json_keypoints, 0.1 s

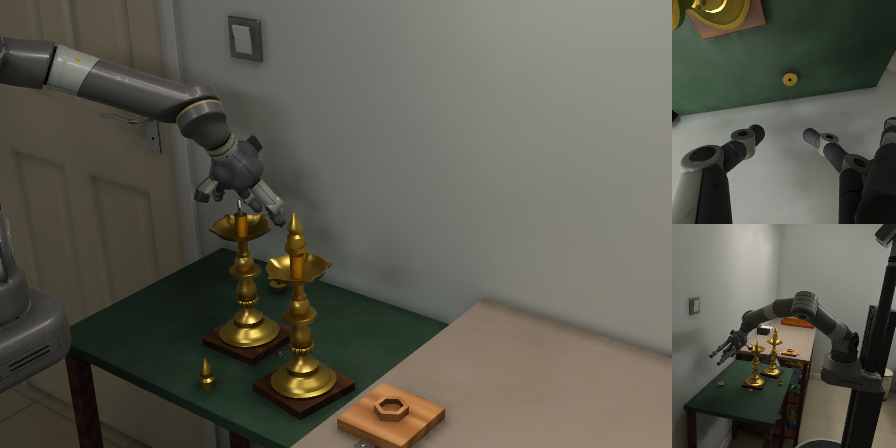R 713 19 203, 49 -7 -87, 23 97 5, 51, tips 0 -38 176, 30 125 157, 0 36 178, -30 124 157. Base. Camera -630 -1249 1002, 71 57 -41, 62 -79 -3
{"arm": {"points": [653.2, 27.9, 306.7, 704.4, -15.8, 201.1, 720.6, 53.7, 204.4], "thumb": [0.0, -38.4, 175.8], "index": [30.3, 125.0, 156.7], "middle": [0.0, 36.3, 178.0], "ring": [-30.3, 124.3, 157.2]}, "base": [0.0, 0.0, 0.000]}

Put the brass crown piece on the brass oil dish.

{"arm": {"points": [657.6, 45.9, 260.2, 706.0, -0.5, 154.4, 726.8, 68.2, 158.2], "index": [30.3, 125.2, 156.1], "middle": [0.0, 36.5, 178.0], "ring": [-30.3, 124.4, 157.8]}, "base": [0.2, 0.0, 0.000]}
